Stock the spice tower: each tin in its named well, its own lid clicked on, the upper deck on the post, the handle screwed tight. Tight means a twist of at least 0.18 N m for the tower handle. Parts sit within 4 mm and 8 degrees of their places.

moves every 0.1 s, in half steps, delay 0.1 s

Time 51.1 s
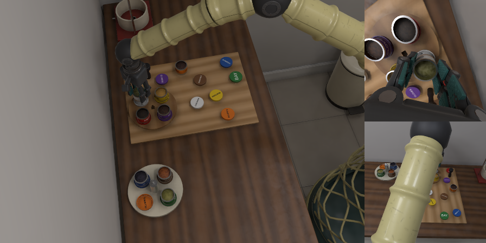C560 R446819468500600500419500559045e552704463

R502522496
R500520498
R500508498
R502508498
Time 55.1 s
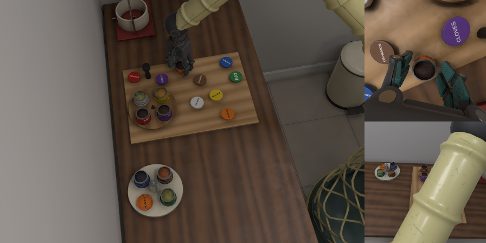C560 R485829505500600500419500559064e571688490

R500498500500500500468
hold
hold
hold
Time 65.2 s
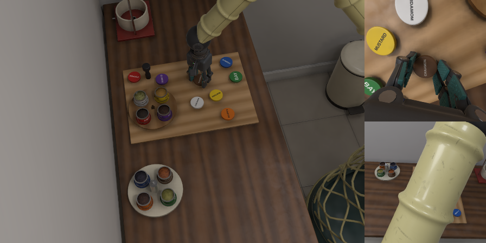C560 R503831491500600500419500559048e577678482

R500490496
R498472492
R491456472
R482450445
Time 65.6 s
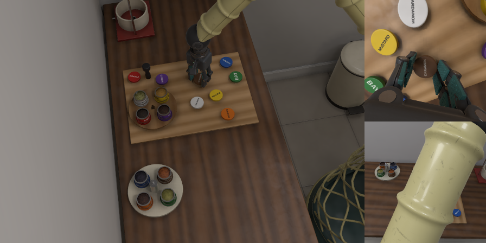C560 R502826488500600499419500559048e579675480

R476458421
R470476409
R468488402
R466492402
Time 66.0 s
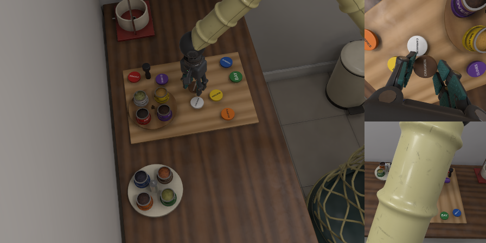C560 R496820469500600500419500559048e577673467

R468492402
R471492401
R469492400
R466494402
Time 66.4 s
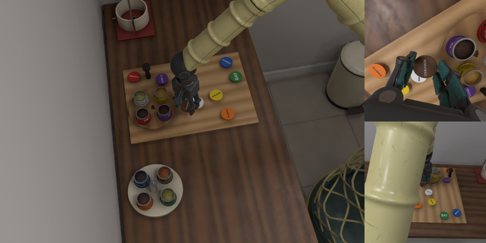C560 R489818448500600500419500559048e573675453

R468494402
R468492402
R468492402
R468494402
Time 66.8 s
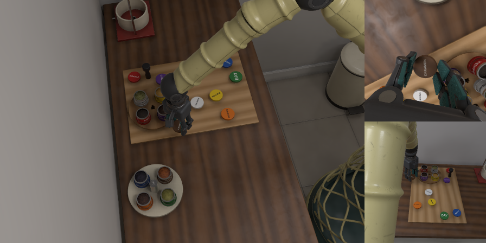C560 R483817429501600500419500559048e571677443

R468494402
R468494402
R468494402e489526433
R468498402e487530433
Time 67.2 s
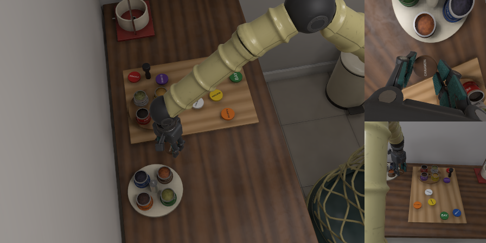C560 R476816408501600500419501559048e567682430

R472504415e486530447
R479508439e488526463
R490508465e493518480
R497502486e496506494
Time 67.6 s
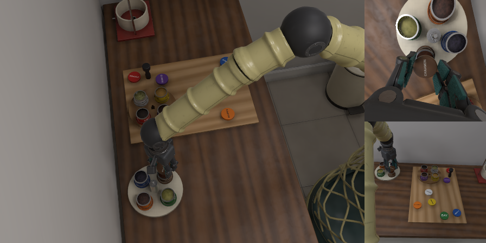C560 R470817391501600500419501559048e565689417

Re498500500
hold
hold
hold
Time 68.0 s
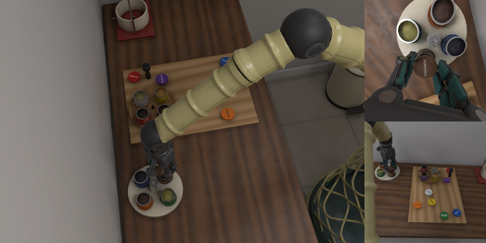C560 R470817390500600499419501559048e564689417

R500512502
R500524500
R500530500
R500526500
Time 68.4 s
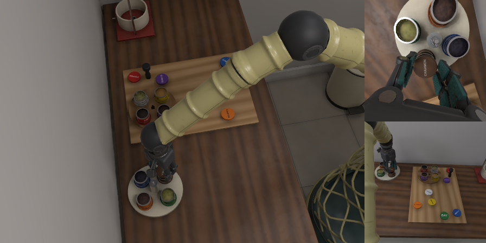C560 R470821391500600500419501559048e563691416

R500520500
R502518500
R502520500
R500518500
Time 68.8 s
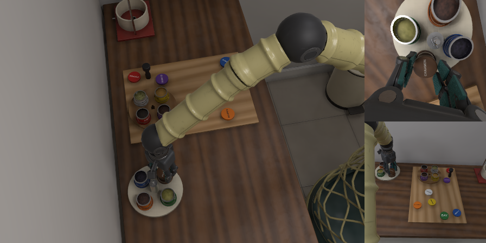C560 R470823391500600499419501559048e562692416

R500510500502500500500
R500502500
hold
hold
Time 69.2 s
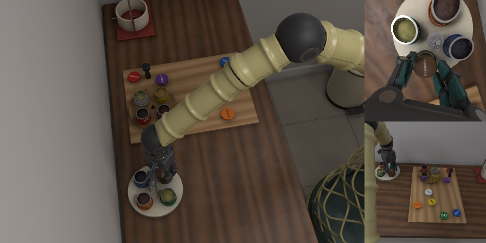C560 R470823391501600500419501558048e562692416

R500500500500500500500
hold
hold
hold
R500500500500500500516
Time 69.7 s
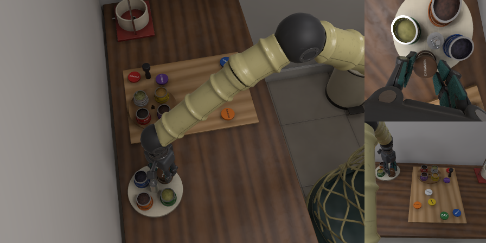C560 R470823391501600500419501558048e562692416

hold
hold
hold
R502498500
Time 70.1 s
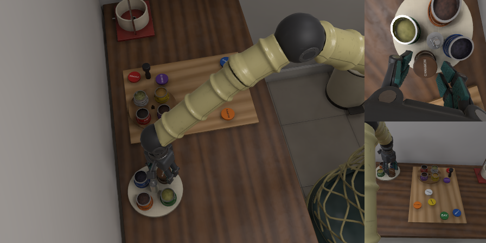C560 R470823391501600499419501558064e562692416

R504484502502500502500
R508468508
R527460527
R548464550
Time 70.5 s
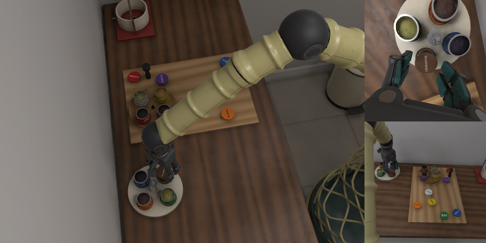C560 R472818393500600500419500558064e566687418

R563482565
R571498571
R573510573
R573512573
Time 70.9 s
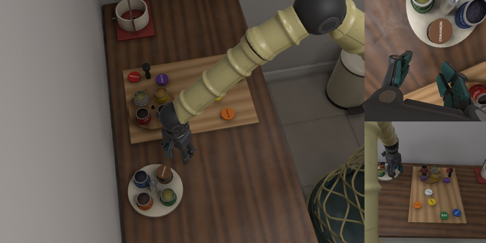C560 R487816409499600500419500558064e573676428

R573512573
R573512573
R573512573
R573512573
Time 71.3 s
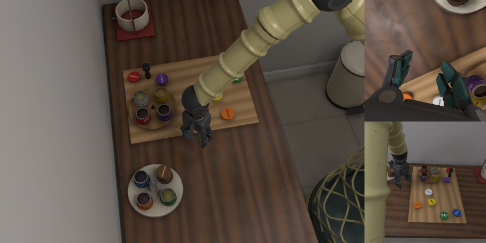C560 R503819425499600500419500558064e579669438

R571512573e526476539
R571514573e524480539
R571516571e522482541
R569518569e520486541
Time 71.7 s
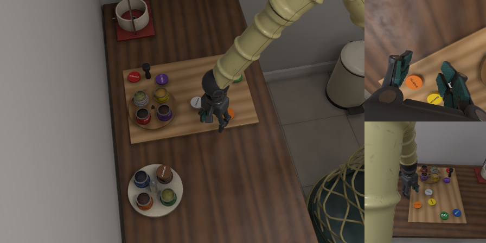C560 R518823441500600500419500558064e585665448

R555518557e513492533
R540518538e505498522
R521512519e500500510
Re500502500
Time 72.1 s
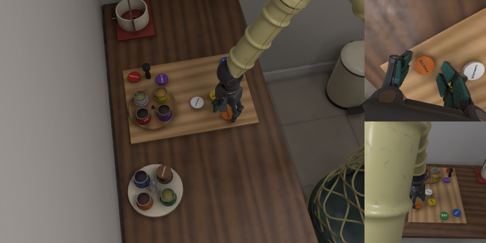C560 R527826450500600500419500558064e587664454

hold
hold
R502508500
R502516502
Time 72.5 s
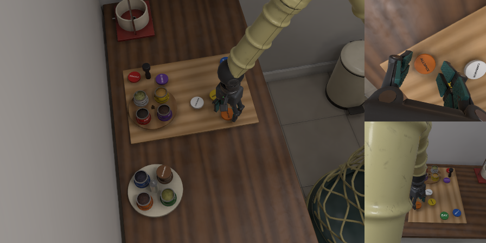C560 R528827450500600500419500558064e586664454

R500520502
R500518500
R502512500
hold
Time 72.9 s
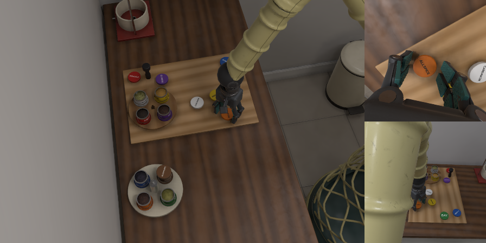C560 R528831451500600500419500558064e583666454

hold
hold
R500500498500500500471
hold
hold
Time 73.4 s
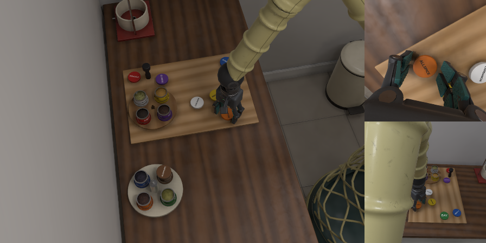C560 R528831451500600500419500558060e583666454

hold
hold
hold
R496490494
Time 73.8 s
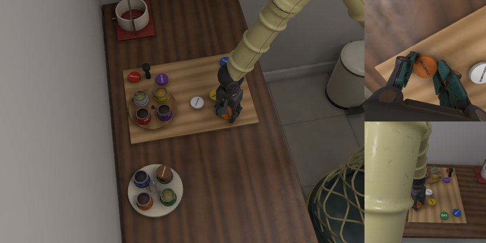C560 R528831451500600500419500558049e583666454

R487476483
R469466467
R451464444e500496464
R435466429e492504454
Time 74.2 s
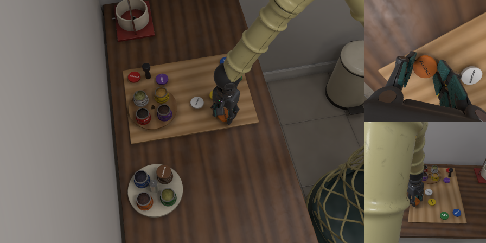C560 R521825443500600500419500558049e585665449

R429472423e486510451
R429476423e482516455
R431476423e480518455
R432478421e480520457
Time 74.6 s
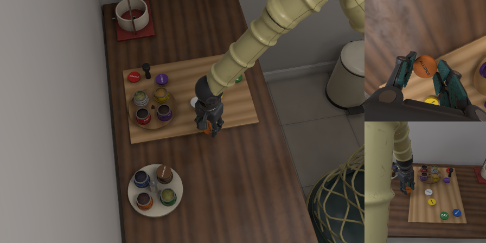C560 R508820429501600501419500559049e582667441

R430478421e478524457
R430478421e478526455
R429478423e476528457
R429478423e476530457
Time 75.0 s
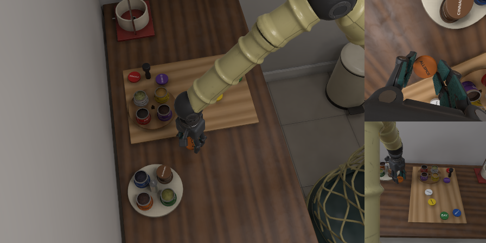C560 R490814409501600501419500558049e576674428

R429478423e474534457
R432478421e474538457
R431478423e474540459
R430478421e472544459
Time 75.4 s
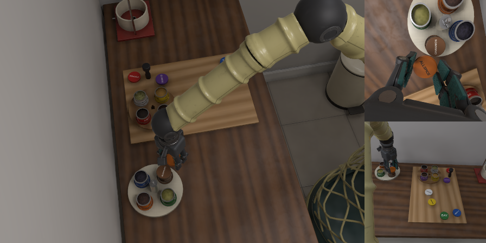C560 R475809392501600501419500558049e570682418

R430478421e470550459
R429482423e468556458
R431488423e466566458
R441508433e466568462
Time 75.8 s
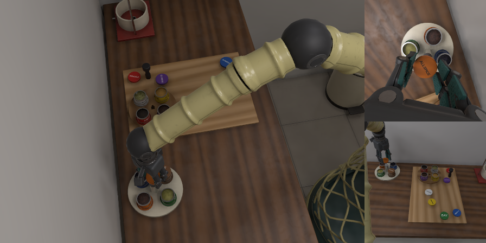C560 R460805375501600501419500558049e562695408

R456538450
R473554471
R488556489
R498540500
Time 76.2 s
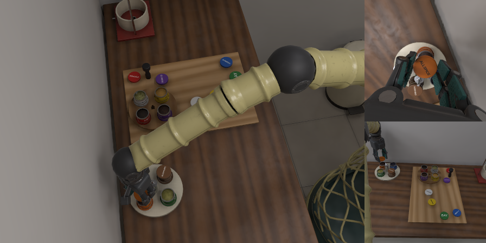C560 R453815368501600501419500558049e556708404

hold
R502502500
hold
hold
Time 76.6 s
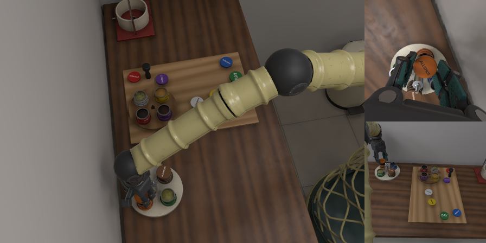C560 R453817368500600500419500558049e556708403

hold
R502510498
R502518498
R502516498
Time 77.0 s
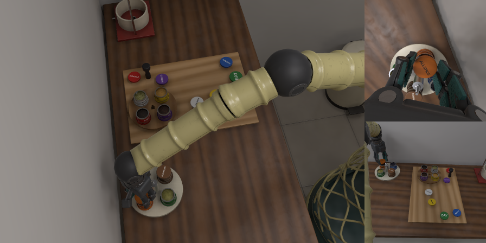C560 R453819368500600500419500558049e556709403

R500508498
R502510500
R502518500
R500522500
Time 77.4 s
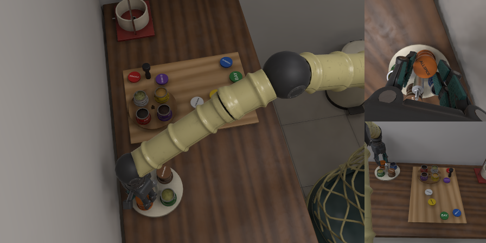C560 R453822368500600500419500558049e555711403

R500518500
R500516498
hold
R500508498
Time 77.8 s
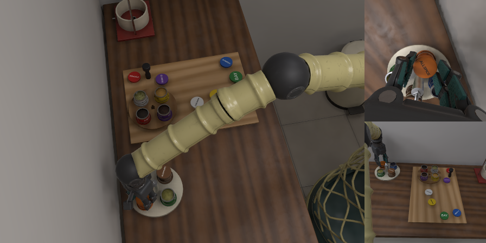C560 R453823368500600500419500558049e554712403

R500500500
hold
hold
R500500498500500502515
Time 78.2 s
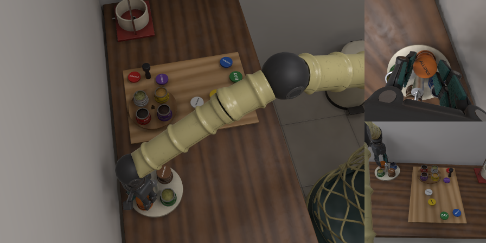C560 R453823368500600500419500558049e555711403

hold
hold
hold
R502484500
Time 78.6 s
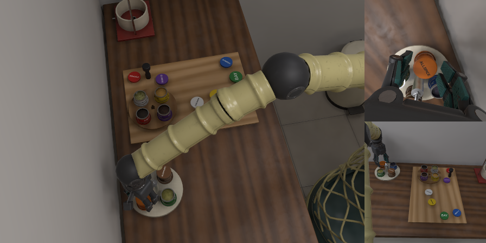C560 R453823367500600500419500558064e555711403

R502462500
R506444510500502500500
R513436527500506500500
R524446551500512500500
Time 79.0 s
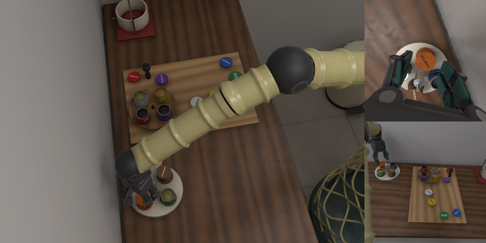C560 R454814369500600500419500559064e557707404

R538470580500518498500
R546494596500522498500
R549508602500524500500
R549514602500524500500
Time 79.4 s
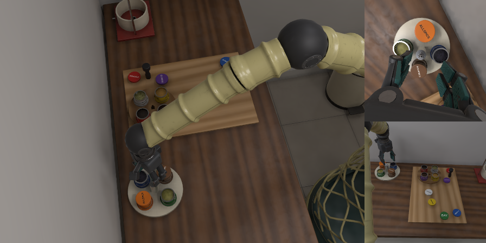C560 R463810389499600500430500572064e564690415

R549512600500522498500e522460535
R547512600502522498500e523464533
R548514598502524498500e520468537
R549514600502524500500
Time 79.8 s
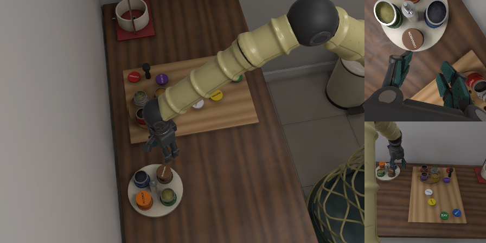C560 R474813411500600500444500583064e569682424

R549514600500522500500
R549514600500522498500
R549514600502524498500
R548514598502524500500
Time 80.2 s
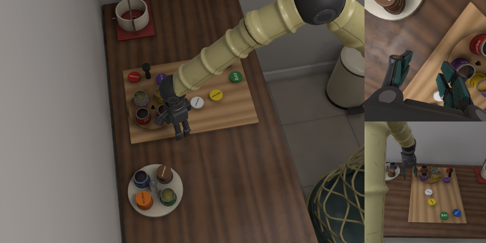C560 R485817434500600500459500591064e573676434

R548514598500524500500
R548520598500524498500
R546528596502522498500
R540532582502520500500
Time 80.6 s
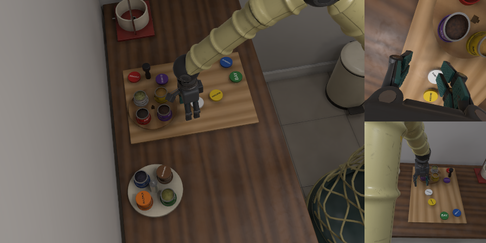C560 R495821455500600499476501597064e574674444

R529532557502516500500
R517524533
R507510512502504500500
R502500502
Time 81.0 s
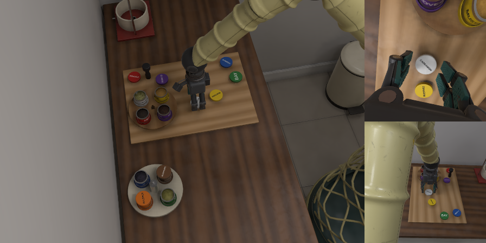C560 R499827464500600500484500599064e573675449

R500498498500500500500
hold
hold
hold
